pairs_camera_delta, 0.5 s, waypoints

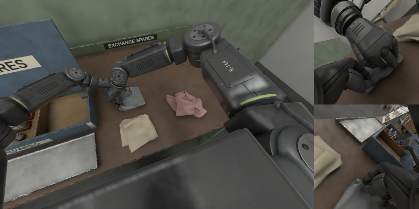R -189 2 596, 19 47 86, -92 39 -1, 0, tips 12 30 105, 21 42 105, 5 43 106, -9 36 47, -18 35 42. L -217 -61 635, 18 46 87, -92 39 -1, 0, tips 18 -31 104, 18 -44 105, 5 -37 105, -9 -36 47, -18 -35 42. Base. Head -20 58. Camera 537, 0 -53 -85

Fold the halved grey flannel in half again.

R: position x=-6 y=+5 z=+3 rotation rx=+0.4 ry=+0.4 rz=-0.3 thumb thumb_x=+6 thumb_y=+40 thumb_z=-23 index index_x=-7 index_y=-19 index_z=-10 middle middle_x=-2 middle_y=-18 middle_z=-12 ring ring_x=+0 ring_y=-1 ring_z=+0 little little_x=+0 little_y=+0 little_z=+0 | L: position x=-5 y=+4 z=+3 rotation rx=+0.3 ry=+0.3 rz=-0.2 thumb thumb_x=+1 thumb_y=-33 thumb_z=-18 index index_x=-2 index_y=+16 index_z=-8 middle middle_x=-3 middle_y=+16 middle_z=-11 ring ring_x=+0 ring_y=+1 ring_z=+0 little little_x=+0 little_y=+0 little_z=+0 | base forward=+0 left=+0 turn_left=+0.0
